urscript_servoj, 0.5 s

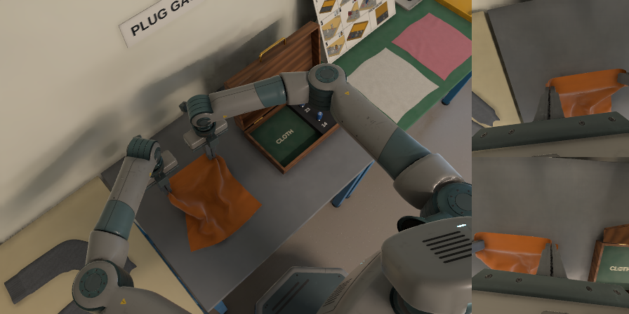R joints 83 17 -91 77 -95 86 -113, 681 -56 81, -1 0 -100, -12 -99 0, 2. L joints 82 25 -89 80 -95 86 -129, 686 128 79, -3 -1 -100, -7 -100 1, 2. Torso joints 711. Base. Camera 200 233 1176, 34 -28 -90, -68 -73 -3
servoj([1.4449, 0.2968, -1.5861, 1.3494, -1.6666, 1.4953, -1.9668]) # right
rq_move(251) # right
servoj([1.4299, 0.4307, -1.5621, 1.3930, -1.6647, 1.5013, -2.2504]) # left
rq_move(250) # left
set_torso([0.711])
set_base([0.000, 0.000, 0.0000])

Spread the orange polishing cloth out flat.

servoj([1.3931, 0.1161, -1.5923, 0.8314, -1.6776, 1.4192, -2.2973]) # right
rq_move(250) # right
servoj([1.3836, 0.2333, -1.5677, 0.8865, -1.6799, 1.4252, -2.5511]) # left
rq_move(254) # left
set_base([0.000, 0.000, 0.0004])
